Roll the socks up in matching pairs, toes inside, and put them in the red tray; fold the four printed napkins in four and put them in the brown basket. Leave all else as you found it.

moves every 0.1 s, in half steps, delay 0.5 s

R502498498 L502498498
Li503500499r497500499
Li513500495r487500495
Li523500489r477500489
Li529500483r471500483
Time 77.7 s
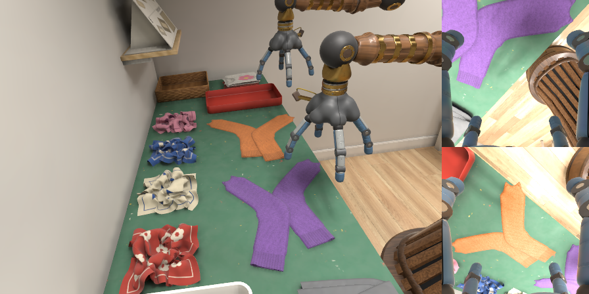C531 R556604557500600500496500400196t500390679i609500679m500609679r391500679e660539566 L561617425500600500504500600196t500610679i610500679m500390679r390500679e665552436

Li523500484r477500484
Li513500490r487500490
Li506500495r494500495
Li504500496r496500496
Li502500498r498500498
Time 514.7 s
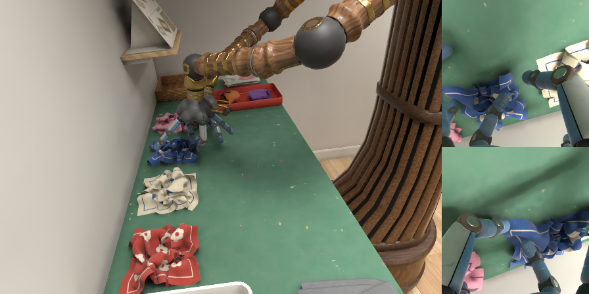C531 R456652533467589469435454439033t500474678i646500658m500527679r354500657e552558624 L462635483486599499544505411038t500528679i646500657m500471679r354500658e550540419

R504506502515500485500
R504506502515500485500 L502498500
R502506502515500485500t500490504
R502504502515500483500
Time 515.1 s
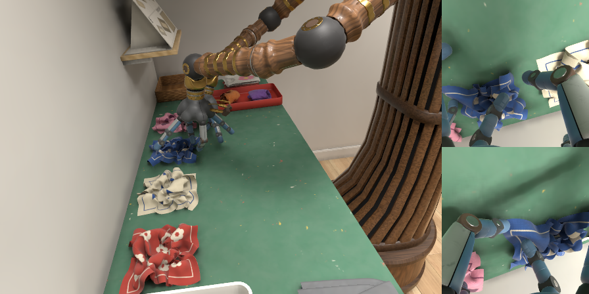C531 R456653533469590470434457438034t500474678i646500658m500527679r354500657e550557623 L462635483486599499544505410038t500528679i646500657m500471679r354500658e550540419

R504506502515500483500t500489505
R504506502515500485500t500489505
R504506502515500485500
R504508502515500485500
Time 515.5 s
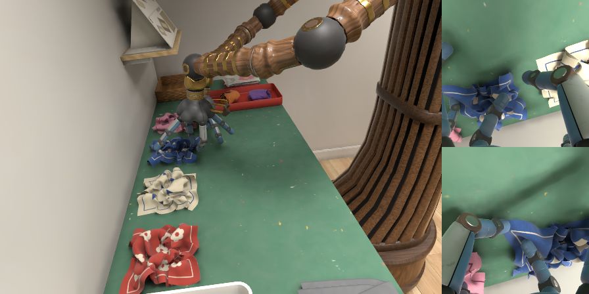C531 R457654533479596480430471434033t500475677i646500658m500527679r354500657e544552616 L461635483486599499544505411038t500528679i646500657m500471679r354500658e550540419

R504508502517500485500
R506508502515500485500t500488505
R504506502509500491500
Rt500489504
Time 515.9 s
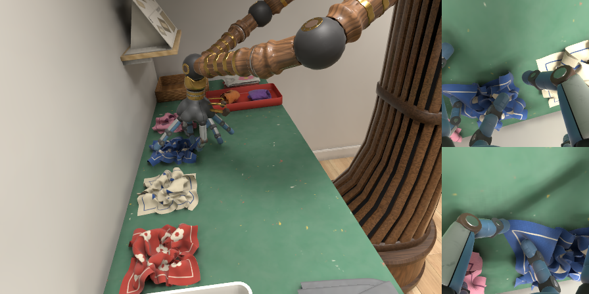C531 R457654533490599490428486432034t500474678i646500658m500527679r354500657e538548605 L461635483486599499544505411038t500528679i646500657m500471679r354500658e550540419

hold
hold
hold
hold
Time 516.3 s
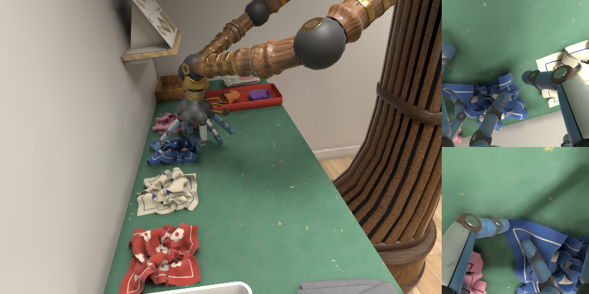C531 R457655533500600500427500431035t500473679i646500658m500527679r354500657e534545593 L461635483486599499544505411038t500528679i646500657m500471679r354500658e550540419

hold
Rt500492503
hold
Rt500503501m500496500
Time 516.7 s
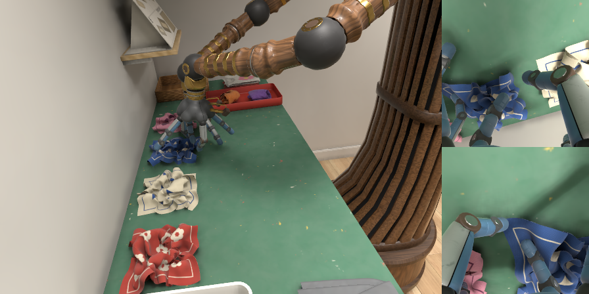C531 R457655533500600500427500431036t500471680i646500658m500527679r354500657e534545593 L461635483486599499544505411038t500528679i646500657m500471679r354500658e550540419

Rt500506500m500495500
Rt500507499m500495500
Rt500508499m500494500
Rt500507499m500498499
Rt500506500
R506504504t500506500
Rt500506500
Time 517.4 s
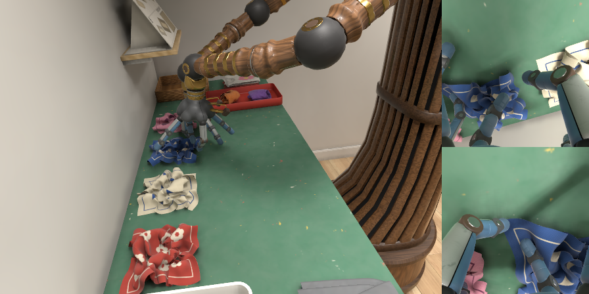C531 R457655534500600501427500431030t500475680i646500658m500524679r354500657e534545593 L462635483486599499544505410038t500528679i646500657m500471679r354500658e550540419

Rt500506499
Rt500506499
Rt500506499
Rt500506499
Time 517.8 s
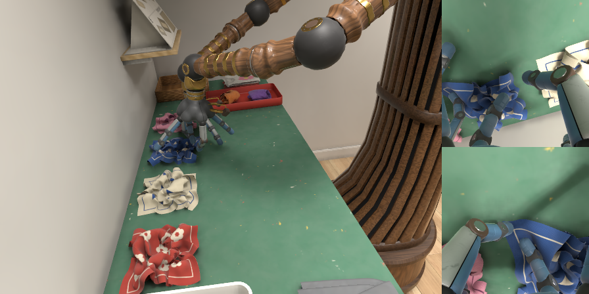C531 R457655534500600500427500431020t500484679i646500658m500523679r354500657e534545594 L462635483486599499544505410038t500528679i646500657m500471679r354500658e550540419

Rt500506499
Rt500507499
Rt500506500
Rt500507500m500497499
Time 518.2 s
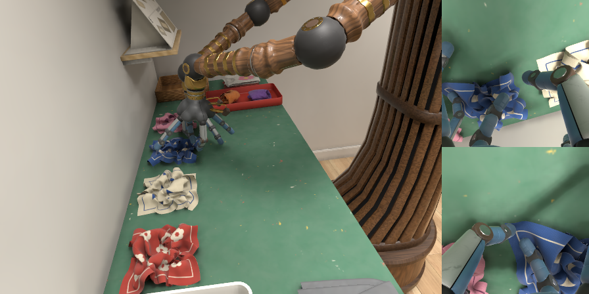C531 R458655534500600501427501432014t500489679i646500658m500523679r354500657e534545593 L462635483486599499544505410038t500528679i646500657m500471679r354500658e550540419

Rt500512493i496500504m500485493r504500504
Rt500519486i492500506m500475486r507500506
Rt500519484m500474484r507500506
Rt500515488i492500506r508500506
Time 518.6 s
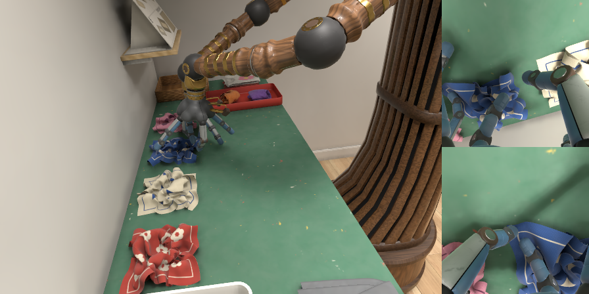C531 R458655534500600501427501431010t500493680i646500658m500523679r354500657e534545593 L462635483486599499544505410038t500528679i646500657m500471679r354500658e550540419

Rt500515489i492500506m500479487r508500506
Ri492500505r508500506
Ri492500505r508500505
Ri492500505r508500505
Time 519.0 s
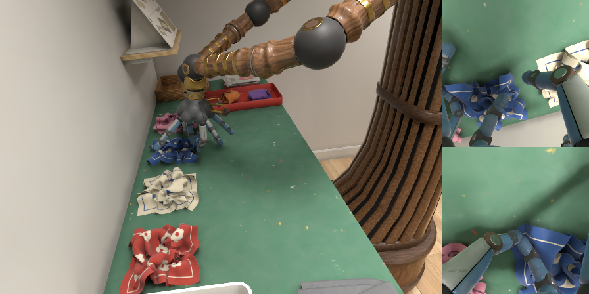C531 R457656534500600501427501431000t500501676i638500663m500514675r359500662e534545593 L461635483486599499544505411038t500528679i646500657m500471679r354500658e550540419

Ri492500505r508500505
Ri491500505r508500505
Ri492500504r506500503
Ri494500503
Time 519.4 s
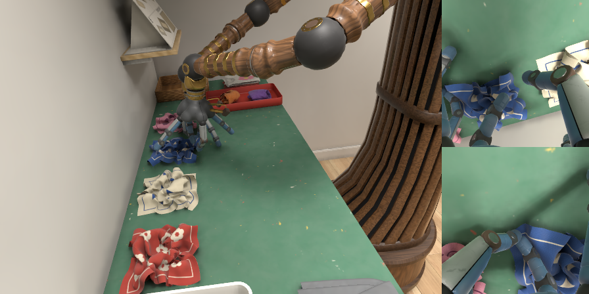C531 R457656534500600500427500431000t500500676i629500670m500514675r369500669e534545593 L461635483486599499544505411038t500528679i646500657m500471679r354500658e550540419

Ri496500502
Rr504500502
hold
Rr504500502
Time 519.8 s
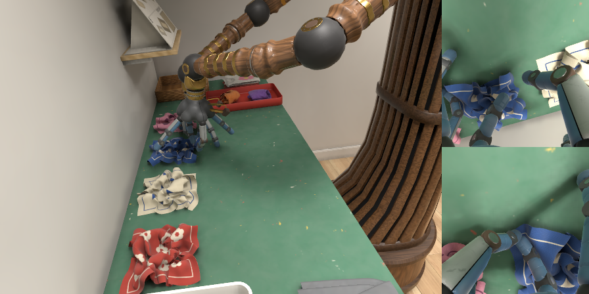C531 R457656534500600500427500431000t500500676i620500675m500514675r378500675e535545593 L461635483486599499544505411038t500528679i646500657m500471679r354500658e550540419

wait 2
R502494500t500513490i501500499m500481488r501500500
R502490500t500499497i511500494m500492495r491500495
R502490500t500480503i524500485m500508502r483500490
R500490498t500476503m500517505r483500490
R500488498t500477503i516500489m500518505r484500489
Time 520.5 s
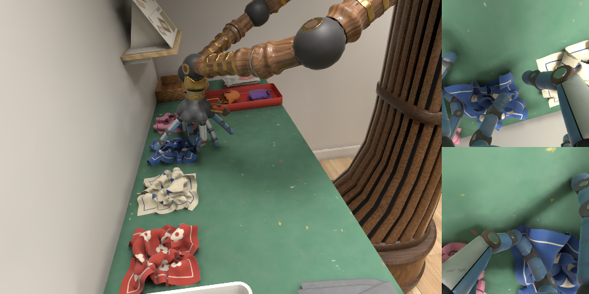C531 R457656534500600500427500431000t500500676i616500677m500514675r381500676e535545593 L461635483486599499544505411038t500528679i646500657m500471679r354500658e550540419

R500488498t500486501i509500493r487500489
Ri507500495r491500492
hold
R504498502
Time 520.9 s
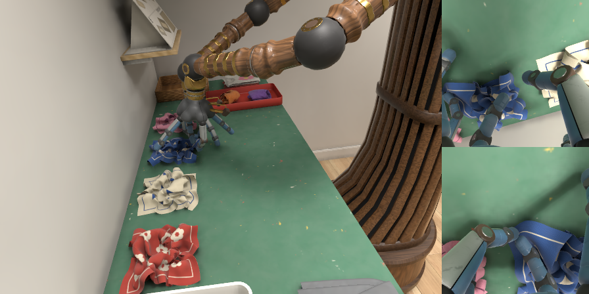C531 R457654533500600500427500431016t500484678i635500666m500519676r367500668e534545594 L461635483486599499544505411038t500528679i646500657m500471679r354500658e550540419

hold
hold
hold
hold
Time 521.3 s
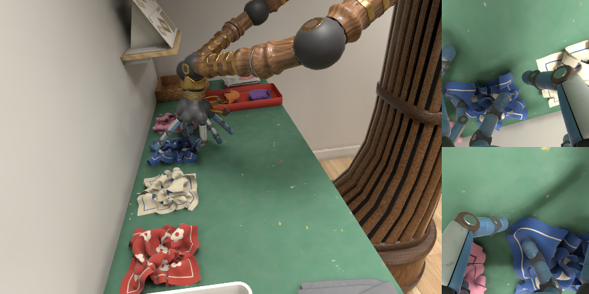C531 R457653533500600500427500431041t500470679i646500658m500530679r355500658e534544594 L461635483486599499544505411038t500528679i646500657m500471679r354500658e550540419

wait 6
R500498500t500506500m500495500
R496498498
R494500496t500506500
R494500496t500504500m500495500
R496498496t500506497i499500501m500493497r501500501
R494498498t500501500i500500499m500498500r499500500
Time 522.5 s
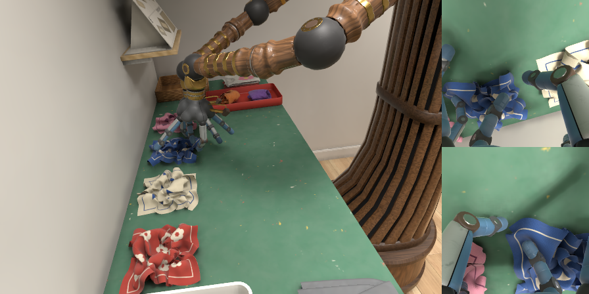C531 R457653533500600500427500431039t500471679i646500658m500530679r355500658e534544593 L461635483486599499544505411038t500528679i646500657m500471679r354500658e550540419

R494498498m500499500
R496500498t500498501i501500499
R500502498i503500497m500500501
R502504500i503500497
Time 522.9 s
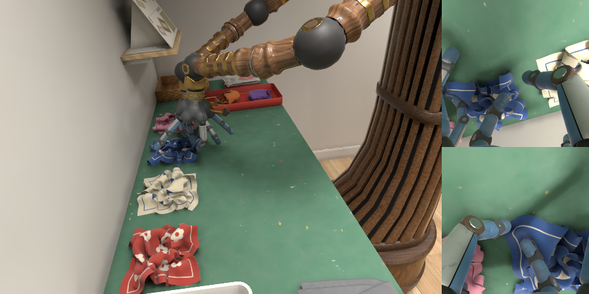C531 R455653532500600500427500431025t500478679i646500658m500523678r355500658e533544590 L461635483486599499544505411038t500528679i646500657m500471679r354500658e550540419

R502504502i504500496
R504504502i503500497
R504504502i503500497
R504504502
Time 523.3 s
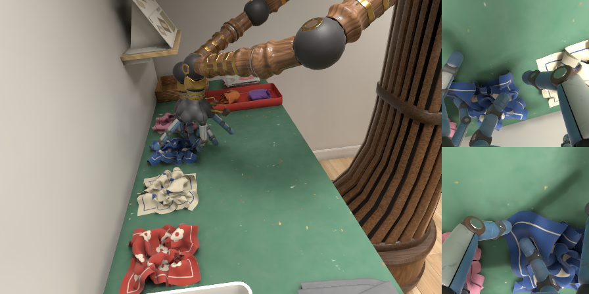C531 R453654531500600500427500431025t500478679i643500661m500522679r354500657e533544587 L461635483486599499544505411038t500528679i646500657m500471679r354500658e550540419

Ri503500497
Ri503500497
Ri503500497
Ri503500497
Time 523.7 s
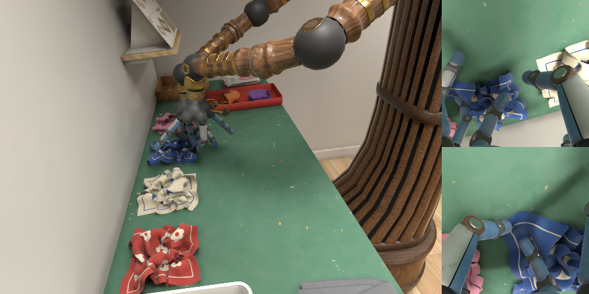C531 R453655531500600500427500431025t500478679i641500662m500522679r354500657e533544586 L461635483486599499544505411038t500528679i646500657m500471679r354500658e550540419

R504504502t500503500i507500494m500497500
R502504500498500502500t500504498m500494497r501500501
R500506498t500512494i504500497m500483491r505500504
R500506496t500519489i497500503m500474484r507500506
Rt500516491i492500507m500478486r508500506
Rt500490505i504500496m500513507r496500497
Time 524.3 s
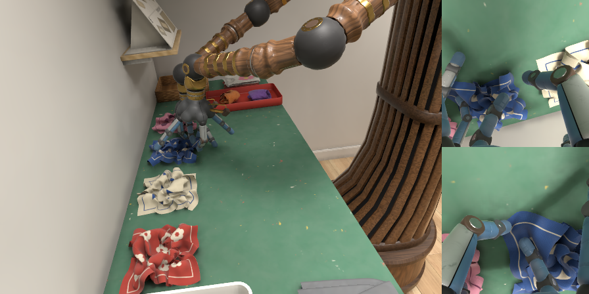C531 R453655531500600500427500431025t500478679i639500664m500522679r354500657e533544586 L462635483486599499544505411038t500528679i646500657m500471679r354500658e550540419

Rt500497502i505500495m500504503r497500498
R504496502t500504498i501500499m500495497r504500503
Rt500509495i492500506m500485491r508500506
R502498502t500493504i499500501m500509505r503500502
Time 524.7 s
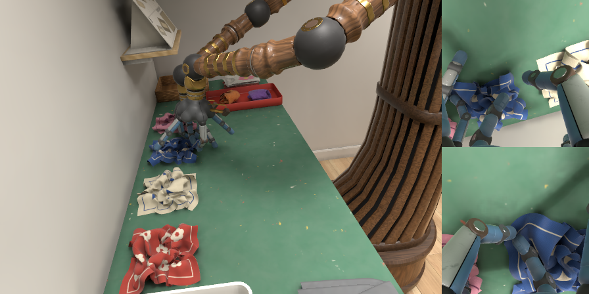C531 R452656531499600500427499432000t500488674i639500664m500507671r360500662e534545585 L461635483486599499544505411038t500528679i646500657m500471679r354500658e550540419

R496500498502500498500t500494504i506500495m500509505r493500494
R491502491507500492500t500502500i503500497m500498499r496500497
R493506490509500491500t500511494i494500504m500483489r505500504
R498508492506500496500t500515491m500479486
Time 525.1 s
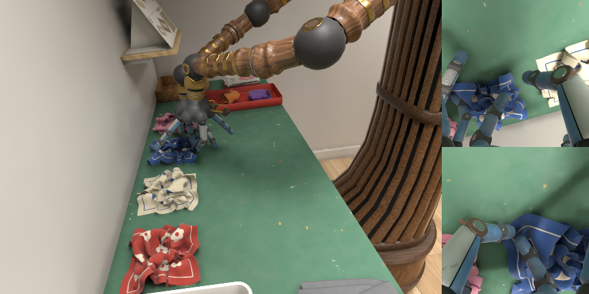C531 R452656531499600499427499431000t500488674i640500663m500507672r362500664e534545586 L462635483486599499544505411038t500528679i646500657m500471679r354500658e550540419

Ri492500506m500484489r508500506
Rt500512493i492500505r508500505
R506502502i492500505r508500505
Ri492500505r508500505
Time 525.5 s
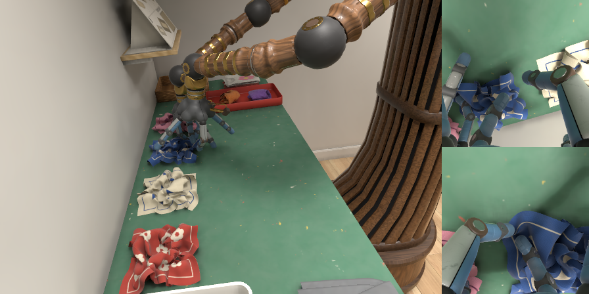C531 R451656529504600503427505432000t500488675i640500662m500508673r359500662e533542570 L462635483486599499544505410038t500528679i646500657m500471679r354500658e550540419

Ri492500504r508500505
Ri492500504r509500505
Ri493500504
R506502500498500502500r505500502
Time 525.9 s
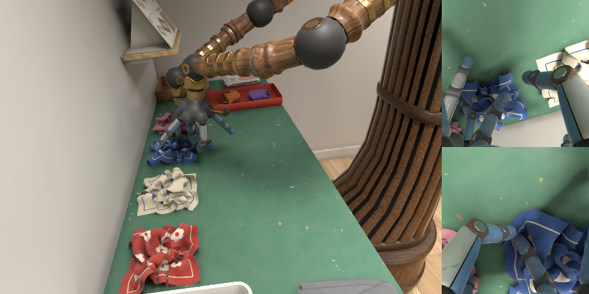C531 R450656529505600505427507432000t500488675i630500669m500507672r370500670e534541564 L462635483486599499544505410038t500528679i646500657m500471679r354500658e550540419

R506502500496500504500i495500503r504500502
R506502500494500504500r504500502
R506502502494500504500r504500502
R506502500
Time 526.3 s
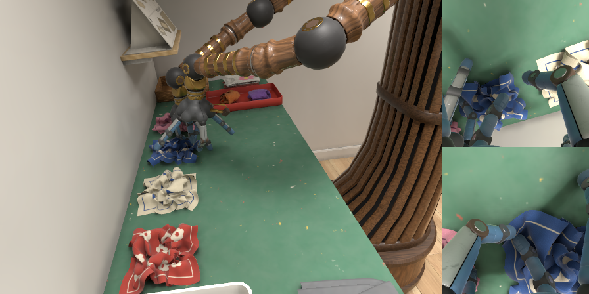C531 R450656529505600505427507432000t500488675i621500674m500507672r379500675e534541564 L462635483486599499544505411038t500528679i646500657m500471679r354500658e550540419

hold
hold
hold
R506498502496500502500
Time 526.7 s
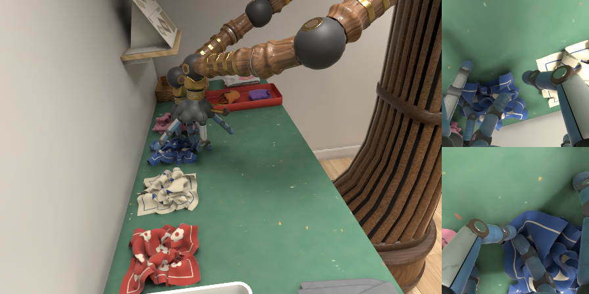C531 R450656529502600503427504432000t500488675i618500676m500507672r381499676e533542571 L462635483486599499544505410038t500528679i646500657m500471679r354500658e550540419

R508494505494500504500
R511488509494500506500e495500550
R511486509494500504500m500484489
R510484507494500504500
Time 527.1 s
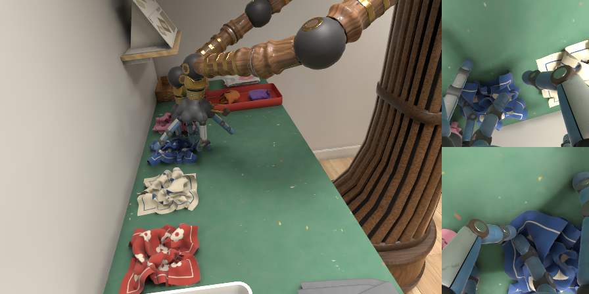C531 R450656529502600503427503432000t500488675i618500676m500507672r381499676e533542572 L462635483486599499544505410038t500528679i646500657m500471679r354500658e550540419

R510484507494500504500
R508486507494500504500
R508488507
R508488505496500502500
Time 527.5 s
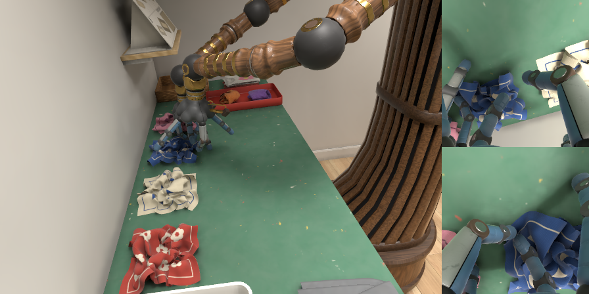C531 R451655529498600499427498432000t500488675i616500677m500508673r384500677e533543584 L461635483486599499544505411038t500528679i646500657m500471679r354500658e550540419

R508486505494500504500
hold
hold
hold
